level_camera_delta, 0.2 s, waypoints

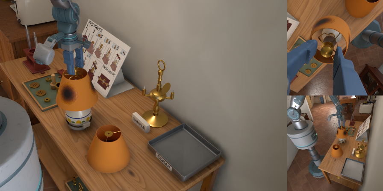R -249 648 1018, 1 100 0, -44 0 -90, 42. Base. Camera 948, 4 59 80, 100 -7 0

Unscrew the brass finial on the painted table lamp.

R493500506500559500500 B500500500
